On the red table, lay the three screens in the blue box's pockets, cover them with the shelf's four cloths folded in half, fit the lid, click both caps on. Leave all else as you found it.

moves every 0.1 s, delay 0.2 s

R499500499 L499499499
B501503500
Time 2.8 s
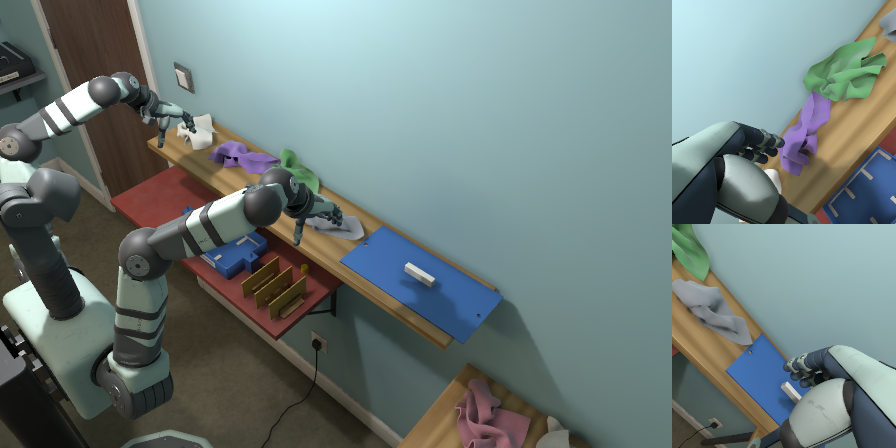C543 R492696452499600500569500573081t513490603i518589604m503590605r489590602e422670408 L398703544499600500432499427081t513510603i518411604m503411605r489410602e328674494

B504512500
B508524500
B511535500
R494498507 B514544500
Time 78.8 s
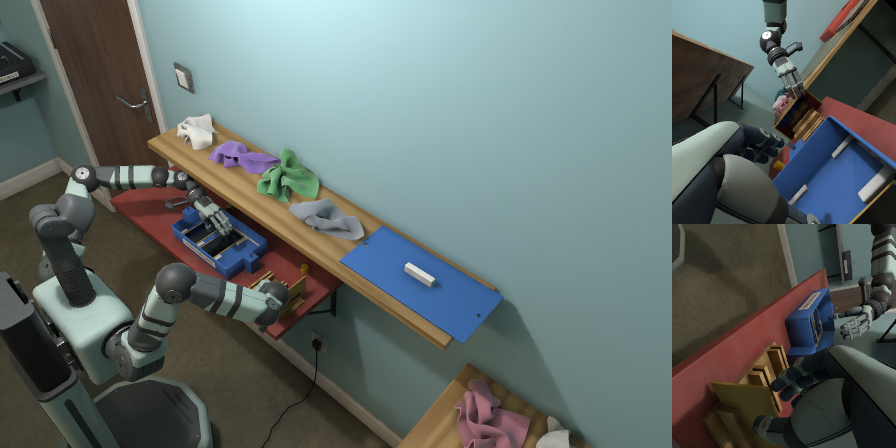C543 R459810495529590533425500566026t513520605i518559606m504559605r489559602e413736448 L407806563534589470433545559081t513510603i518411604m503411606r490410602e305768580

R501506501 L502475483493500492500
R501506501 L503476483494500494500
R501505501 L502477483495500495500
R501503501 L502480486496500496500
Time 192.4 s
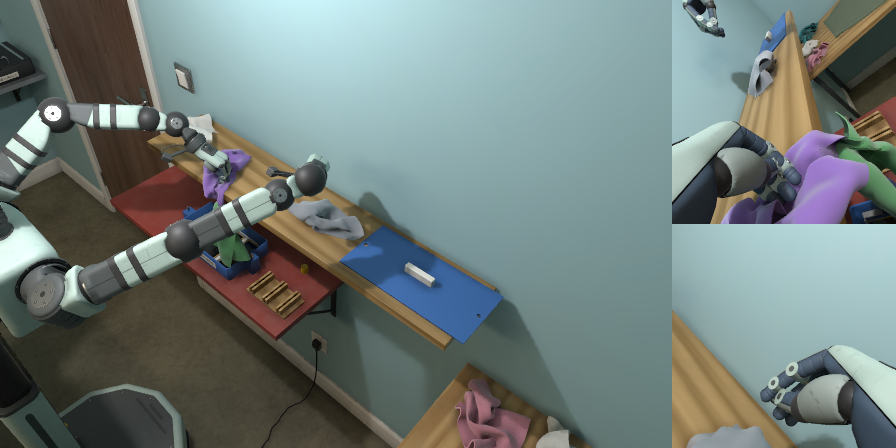C543 R486712514476588541540470587000t513547601i522541604m504537601r489542602e423704451 L420747554513599497406514531000t509440595i516462600m505470599r491466599e322691551

R492504497503503504500t494466504i501524501m499524503r500521501
R487506493504504506500t496473502i498517500m499522501r501514499
R483508491505505507500t500485499i497511499m500512500r501508499
R479509490506506508500t501494499r501504499
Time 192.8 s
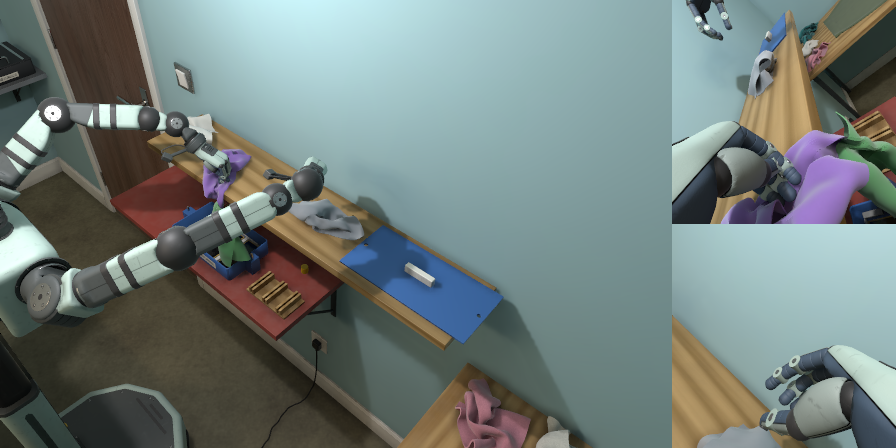C543 R483712513473585545544469585024t508521606i524559606m503558605r489560603e423698440 L420747554513599497406514531000t509440595i516462600m505470599r491466599e322691551

R477510490506507509500t502498499r500503500
R476510490506507510500i498500499m501500500
R477510490506506510500t502500500i498500500
R477510490507506510500
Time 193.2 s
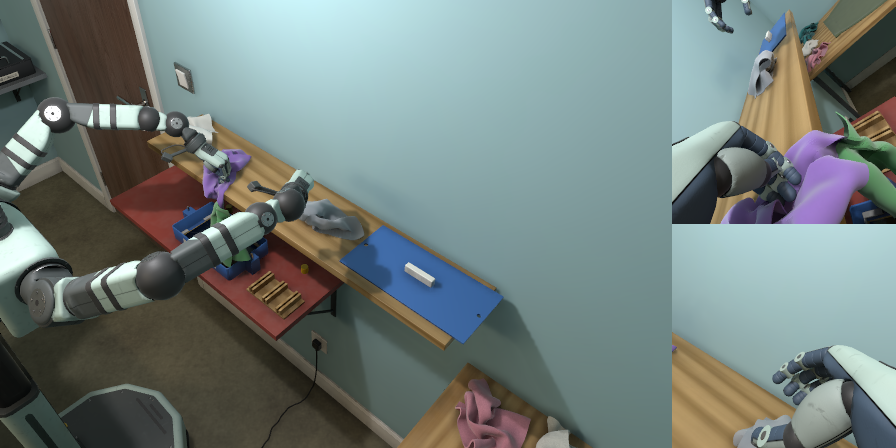C543 R474715507468577555556468577041t509512605i521566605m503566605r490565602e421695419 L420747554513599497406514531000t509440595i516462600m505469599r491466599e322691551

R477510490507507510500t502501500i499500500
R477510490506507510500
R476510490506506509500e496533468
R476510491506506509500e497542470
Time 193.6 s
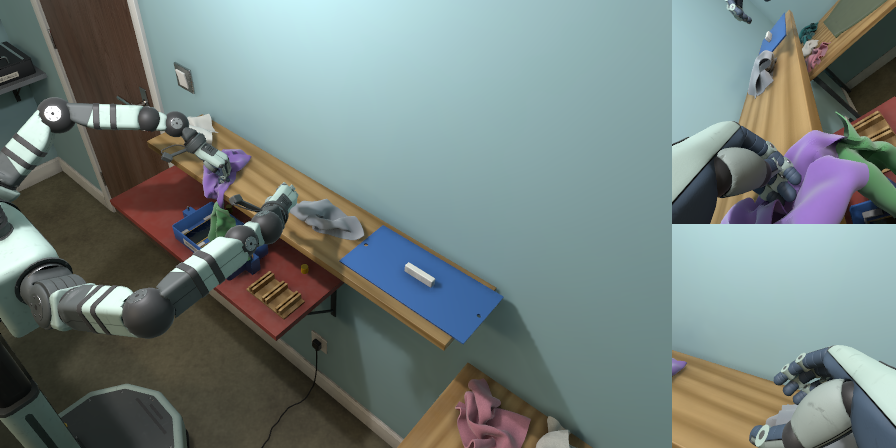C543 R463719502464565567568470567041t511513605i519566605m504566605r489566602e418700402 L420747554513599497406514531000t509440595i516462600m505469599r491466599e322691551

R477510491506506510500t501500500i499500501m500499501e496544474
R478512493506506510500e495544479
R479514497506506509500i499499500
R480518503506506509500
